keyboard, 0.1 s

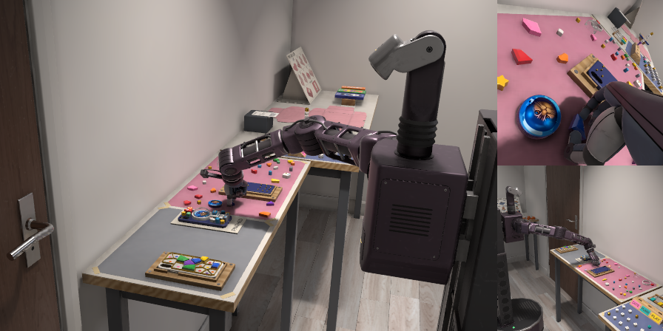R -36 681 1514, 0 100 -1, 17 1 99, 9, tips 14 23 91, 15 53 92, 6 36 60, -8 34 53, -18 33 48. Base. Camera 1500, 1 34 94, 100 -3 0

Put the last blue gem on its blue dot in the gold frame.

> r8 s1 x2
